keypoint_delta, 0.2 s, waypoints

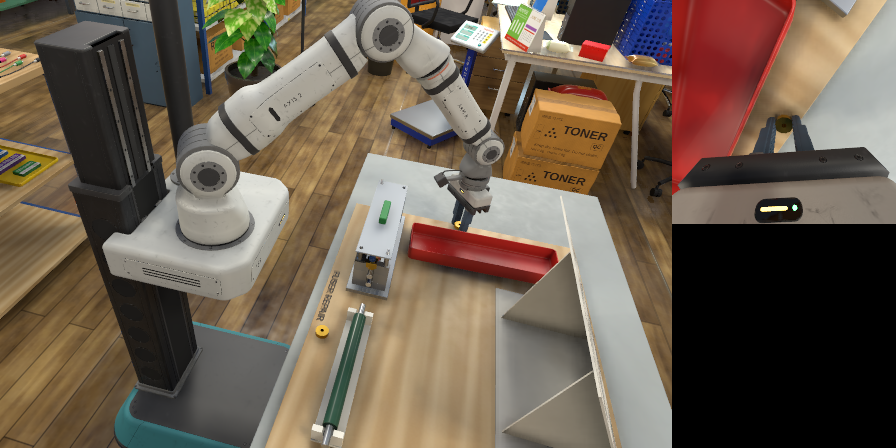R 366 701 895, 1 100 0, -35 0 93, 23. Base. Camera 733, 5 63 78, 100 -7 0

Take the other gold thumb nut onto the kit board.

R500506500497500509504500491 B500500500
